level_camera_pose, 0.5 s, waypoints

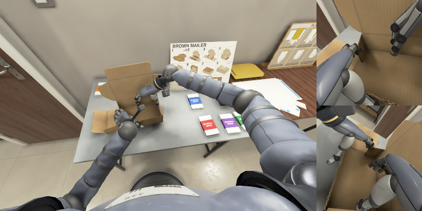R -56 523 386, -2 100 -9, -100 -2 4, 90, tips 15 -6 124, 21 100 126, 4 99 125, -13 100 122, -27 97 106. L -146 586 333, 23 90 37, 80 4 -60, 96, tips 15 36 105, 21 -130 107, 4 -130 108, -12 -131 104, -31 -125 83. Base. Head -6 54. Camera 628, 0 81 59, 100 0 0
R486631346498600491400498504090t500500500i500500500m500500500r500500500l500500500 L464647333523590537580504440096t500500500i500500500m500500500r500500500l500500500 B500500500 E500500

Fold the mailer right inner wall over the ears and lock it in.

R480632348502600500401502512089i500499500l500502499 L464647333524590537580504440096t500499501i481488485m517523507r500499500 E501500
